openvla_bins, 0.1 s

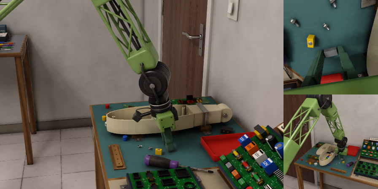R 88 170 1254, 20 90 39, -21 -35 91, 36. Base. Camera 1414, 0 -93 -36

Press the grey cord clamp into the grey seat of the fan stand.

128 128 128 128 128 128 1 128 128 128
